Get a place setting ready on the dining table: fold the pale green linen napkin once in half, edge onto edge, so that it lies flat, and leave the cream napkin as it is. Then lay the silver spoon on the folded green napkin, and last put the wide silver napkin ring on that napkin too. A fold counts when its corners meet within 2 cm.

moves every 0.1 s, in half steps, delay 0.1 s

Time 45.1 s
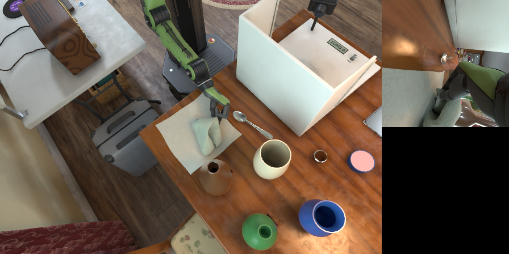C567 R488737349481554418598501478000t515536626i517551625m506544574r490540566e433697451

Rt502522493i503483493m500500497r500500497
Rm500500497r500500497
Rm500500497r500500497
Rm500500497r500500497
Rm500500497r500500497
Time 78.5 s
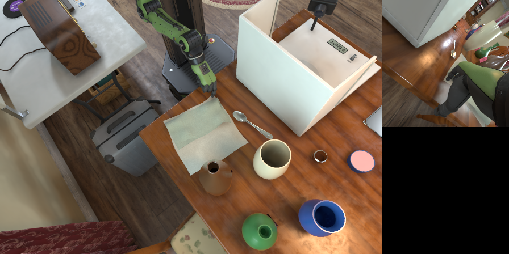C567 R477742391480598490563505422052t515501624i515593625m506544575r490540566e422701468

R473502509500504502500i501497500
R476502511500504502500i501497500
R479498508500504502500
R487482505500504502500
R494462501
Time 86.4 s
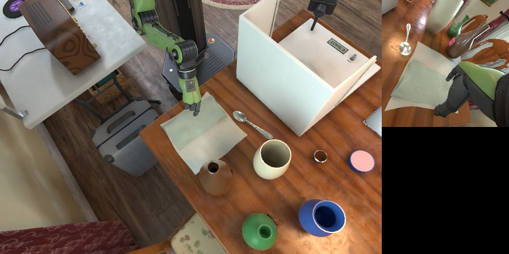C567 R463725362477597502523508403051t515501624i515592625m506544575r490540566e423691441

R437516437509514515500
R445516447508512511500
R458520461505510507500
R473524475503506504500
R483530487
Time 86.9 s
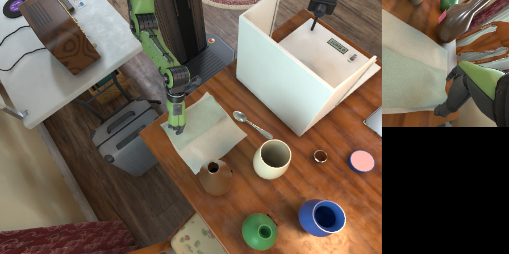C567 R448730347466593514510518402051t515501624i515592625m506544575r490540566e425683428

R491536496500500498500
R498536500
R500532500
R500518500
R502506500500500500500
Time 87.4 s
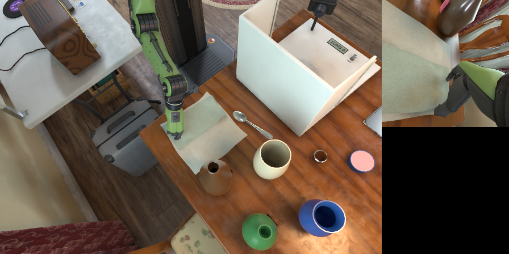C567 R445739346467593515510519402051t515501624i515592625m506544575r490540566e426683428

R505500495
R508500490500498498500
R510500486
R510500486500500498500
R511500486500500498500
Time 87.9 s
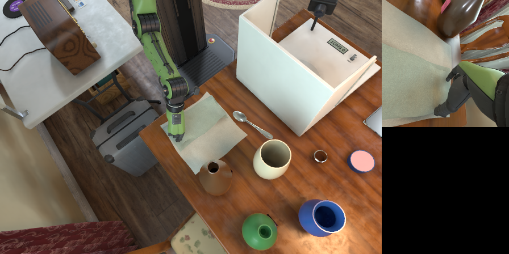C567 R447740344468594515511519402051t515501624i515591625m506544575r490540566e428682427

R510496488
R507476493
R508456500500500502500
R526450517500496502500
R548460538502490498500
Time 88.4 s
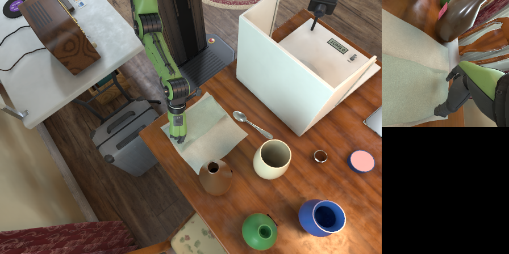C567 R449735341469594515511519402051t515501624i515592625m506544575r490540566e430680424

R569478554503486495500
R581492562502482491500
R586500567502482489500
R588502567504482487500
R588502565503482485500
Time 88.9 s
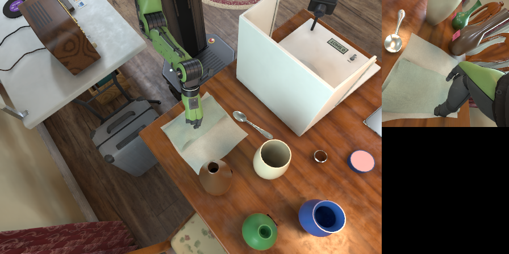C567 R467729355472595512525519405051t515501624i515592625m506544575r490540566e433687433

R583502561503484485500
R567506550504488487500
R550514537502492491500
R528528521501494494500
R514540511501496496500
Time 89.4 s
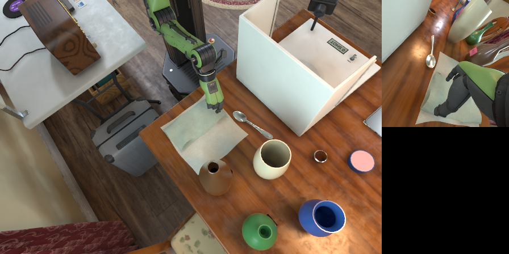C567 R486731369481598511539518409051t515501624i515592625m506544575r490540566e440692442

R505542505
R502536502
R502522500
hold
R503502495
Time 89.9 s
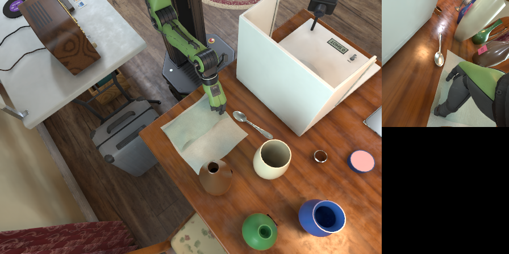C567 R488740371483598511541517410051t515501624i515591625m506544575r490540566e441693445

R506502491
R510502488i501501500
R510498490
R505478495i501502500
R502456500
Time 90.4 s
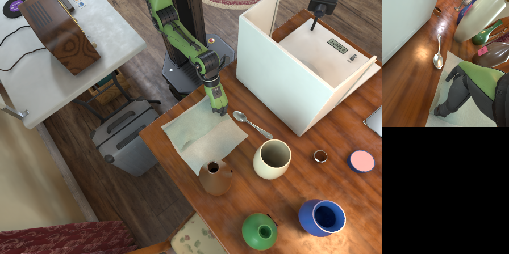C567 R489740369483598511541517410051t515501624i515590626m506544575r490540566e443692443

R493440507493504495500
R485436515486506490500
R476442521481508487500
R472452524479510486500
R476466521483508487500
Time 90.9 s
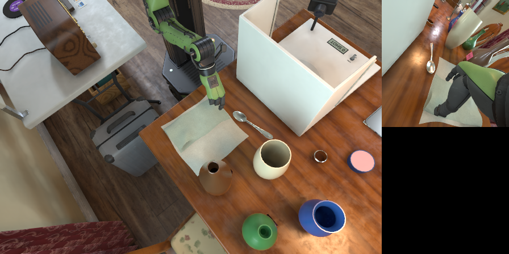C567 R487726371489599503538507408052t515501624i516592626m506544575r490540566e437694446

R483476516488504490500
R493488507493502495500
hold
hold
R508506490499492504500
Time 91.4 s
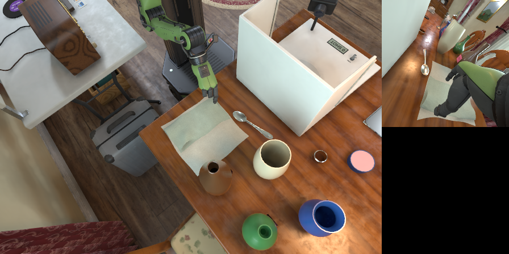C567 R483720374497600493534495406052t515501624i516592626m506544575r490540566e428696451

R517512482498484509500
R527516472496478513500
R534518467495472515500
R536518467493470516500
R537518469493468516500
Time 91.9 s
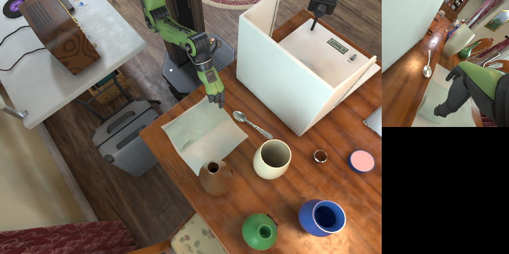C567 R488723368490599490549496413052t515501624i516592626m506544575r490540566e435695448

R539516470491468516500
R541514470491468516500
R542512474491468516500
R542512476491468516500
R543510478491468516500
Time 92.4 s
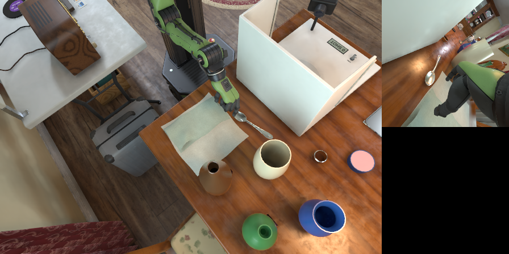C567 R498727359479595477572499431052t515501624i516592626m506544575r490540566e446692443

R543508478491468516500
R545506479489468514500
R545506481489468514500
R546504485489468514500
R546502487489470514500
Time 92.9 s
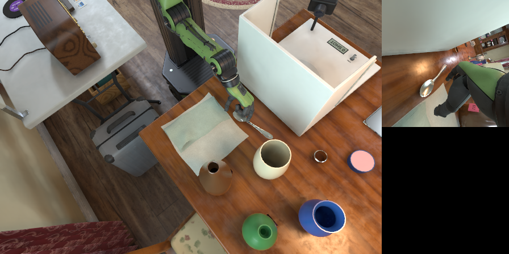C567 R509729353474589462589506455052t515501624i516592626m506544575r490540566e456687438

R541502490490474512500
R535502493492478510500
R531512494492480510500
R525522493491482508500
R515532495495488505500
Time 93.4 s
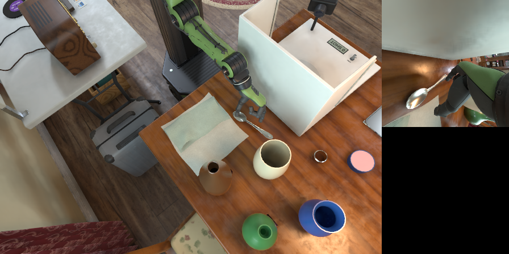C567 R520731350475582448596514476052t515501624i516592626m506544575r490540566e464681435

R508538498498494502500
R504538501
R500534500
R492520491500502500500
R486506482498504500500
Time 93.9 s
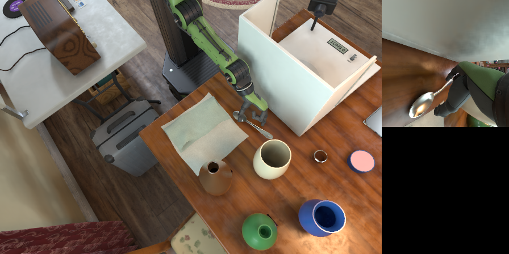C567 R522740349476580445597516481052t515501624i516592626m506544575r490540566e467678433

R482502479500506500500
R480502479500506500500i499499500
R478502480498506500500
R478500480498506500500
R478500482500506500500
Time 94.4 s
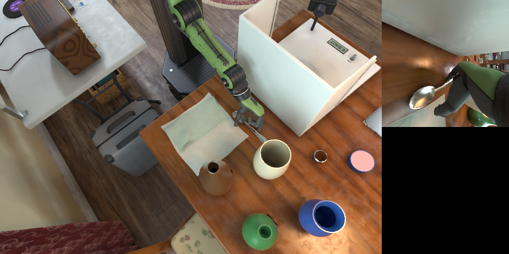C567 R517741344474579445596516477052t515501624i514592625m506544575r490540566e466676430

R479496484500504500500i501499500
R486478492
R494460501500502500500
R485462517500502500500
R469474528500504500500
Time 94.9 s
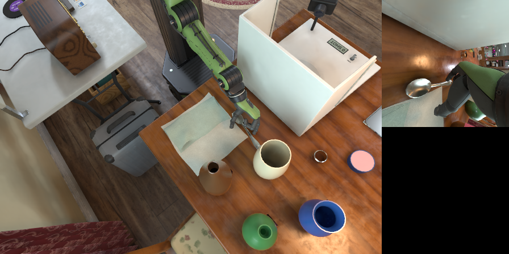C567 R513736341472579446595516473051t515501624i515591625m506544575r490540566e463677429

R451490542500504500500
R440496550498504500500
R437500553498504502500
R442502548500506502500
R457514533500504500500
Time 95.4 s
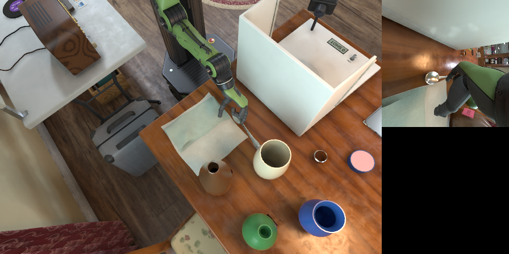C567 R501733352469578446594516470051t515501624i515591625m506544575r490540566e450690442

R475528517
R489534506
R496534503
R511520504500496500500
R522506510500494500500i500501500
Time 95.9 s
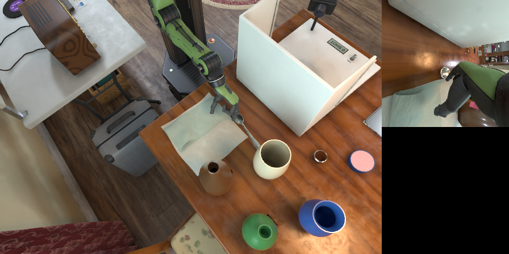C567 R494739357468578447593516468051t515501624i515591625m506544575r490540566e444694447

R527500513502494500500
R527500513502494500500
R529500511502494500500
R529500511502494500500
R529500511502494500500
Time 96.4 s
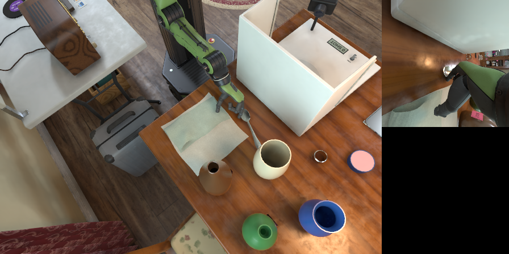C567 R501740360472579446595516473051t515501624i515592625m506544575r490540566e448694448

R526496509500494500500
R515478503
R507458495
R522456475493500495500
R543466457488498490500
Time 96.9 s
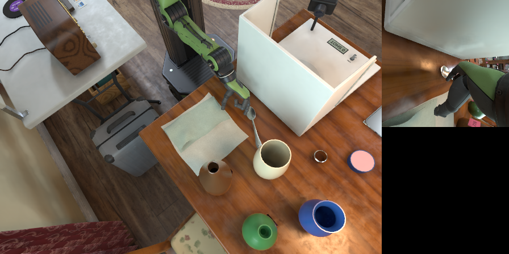C567 R506736361474579445596516477051t515501624i515592625m506544575r490540566e451693448

R561476448485496487500
R567480444483496487500
R556486455486496489500
R539490468490498492500
R520494486
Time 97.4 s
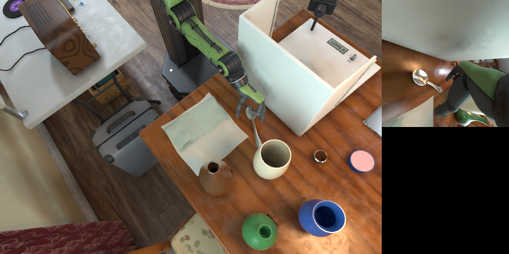C567 R521729348483574435598503478051t515501624i515592625m506544575r490540566e460686440

R507496497498500498500
hold
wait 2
Rt500499500i500502500
Rt500495500i500507500
Rt500490499i500511499
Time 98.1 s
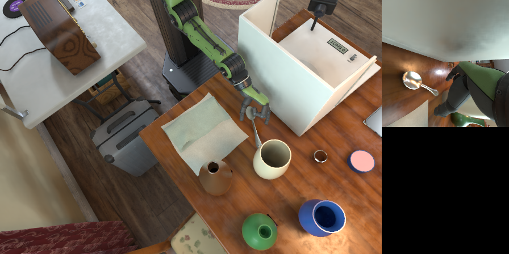C567 R523728346485573433598501479053t515501624i515593625m506544575r490540566e462684438

Rt500488499i500510498
hold
Ri500503499
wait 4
R500500500
Rt500512501i500486502
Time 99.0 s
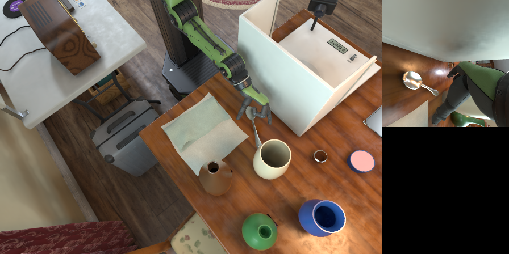C567 R523728346485573433598501479072t515488623i515606623m506544575r490540566e462684438

Rt500516500i500482498
Rt500515497i500484495
Rt500511492i500487485
Rt501512484i501489485
Rt501510486i502490490
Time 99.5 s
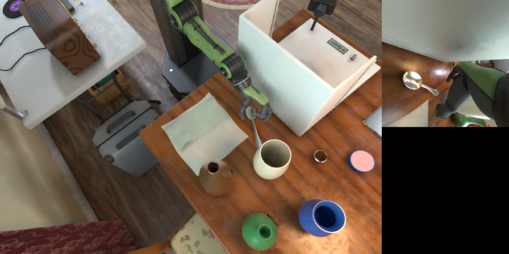C567 R523728346485573433598501479039t515508619i515581614m506544575r490540566e462684438

Rt501511491i501497497
Rt500504497i501496500
Rt500504499i500497500
Rt500502499i500496499m500500499
Rt500501500i500499500m500500499
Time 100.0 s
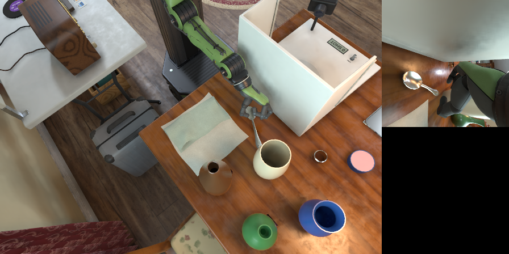C567 R523728346485573433598501479023t516520607i517572608m506544575r490540566e462684438

Rt500501500i500497499
Rt500506499i501493498m500500497r500500497
Rt500501500i500501500m500500501r500500501
Rr500500501
Rm500500502
hold
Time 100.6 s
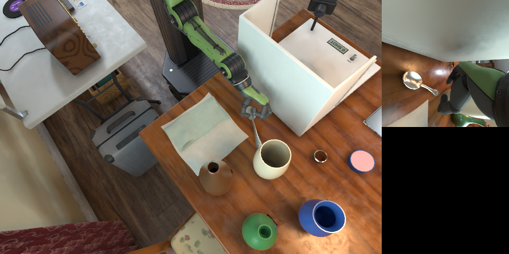C567 R523728346485573433598501479019t516523606i517570607m506544574r490540566e462684438

R500510500498498500500
R500528502492496502500
R499544504486492501500
R499552504484492501500
R501548504488494502500
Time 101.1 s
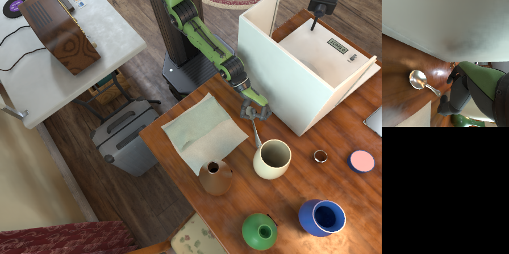C567 R523733346487569429598500482021t516522606i517572607m506544574r490540566e462685439

R502540502492496502500
R502534502
R500530502
R500522500
R502510500
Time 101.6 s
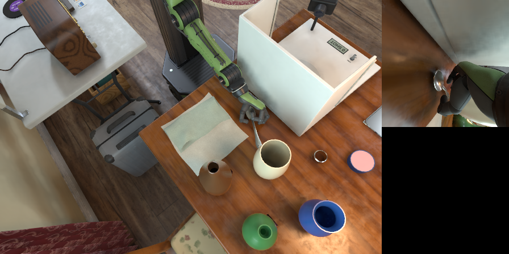C567 R523744346489564424599500485021t516522606i517572607m506544574r490540566e463684438

hold
R500502502t501500500
Rt501505500i500495500
hold
hold
Ri501495500
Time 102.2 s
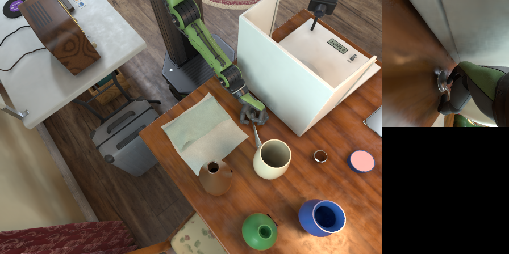C567 R523745346489564424599500485016t516525606i517569608m506544574r490540566e464683437

hold
Rt501502500i501495500
Rt501503500i500495500
Rt501503500
Rt501503500i501495500
Rt501503500i501495500
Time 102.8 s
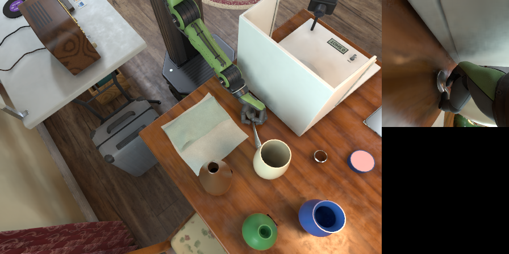C567 R523745346489564424599500485008t517530606i518562608m506544574r490540566e464683437

Rt501501499i501497499
Rt501509495i502490494m500500498r500500498
Rt502517491i503484489m500500497r500500497
Rt502520490i504482488m500500497r500500497
Ri504480488m500500497r500500497
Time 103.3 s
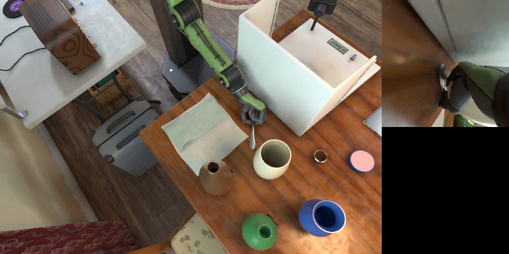C567 R523745346489564424599500485004t518533605i519560607m506544572r490540564e464683437

Rt502520490m500500497r500500497
Rm500500497r500500497
Ri505480486m500500497r500500497
hold
Rm500500497r500501497
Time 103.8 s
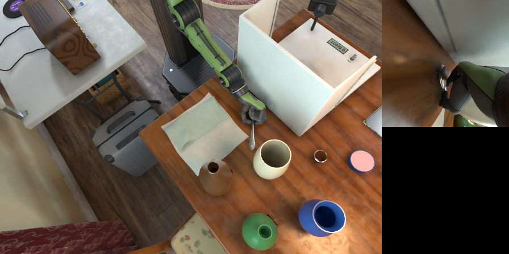C567 R523745346489564424599500485004t518533606i518560608m507544567r490540559e464683437

hold
R498500498t502517491i504482488m500500497
R498490498t502515492i504484489m500501498r500501499
R498476498t501512494i503486491m500501498
R500462498t500508496i502490494m500501498r500501499
R500452500t499504498i501493496r500501499
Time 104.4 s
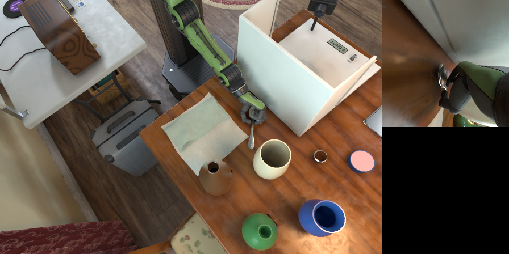C567 R523743346489565424599500485004t518533606i518559608m507545563r490542556e463684439

R500446500
R500446500t500505497i502492495
R500454500t500506497i502491494m500500501
R500468500t500507497i502490494
R500482498t500508496i502489493
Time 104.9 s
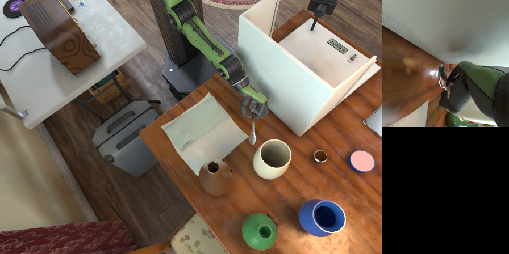C567 R523730347489564424599500485005t518533606i518559608m507545562r490543555e460687442

Rt499509496i502488493
hold
hold
R495490497500502498500
R490474492501506494500
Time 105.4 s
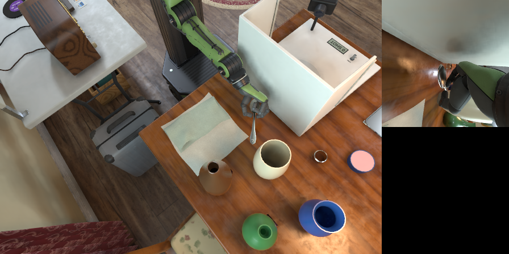C567 R523728346488564424599500485005t518533606i518559608m507545563r490543555e460687442

R483448487502512487500
R477424484502516481500
R473410487504518477500
R474412491507520472500
R477438496513522473500
